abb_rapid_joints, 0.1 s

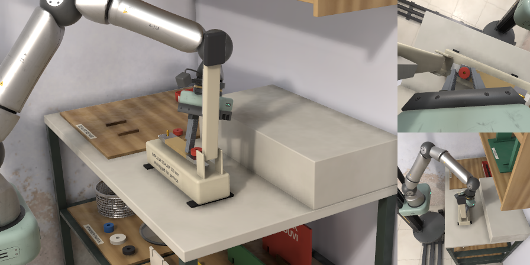R joints -16 36 -56 91 11 77 111, 466 -241 99, -31 -16 -94, -47 89 0, 34. Torso joints 392. Base. Camera -122 -1436 645, 41 84 -36, 89 -46 -4
MoveAbsJ [-15.7,35.6,-56.3,90.8,11.2,77.2,111.5], vmax, fine, tool0;
g_MoveTo 34.2;
Set_torso [391.7];
Set_base [0.0,0.0,0.0];

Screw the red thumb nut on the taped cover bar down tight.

MoveAbsJ [-18.1,30.3,-53.6,96.2,4.4,68.2,96.8], vmax, fine, tool0;
g_MoveTo 39.2;
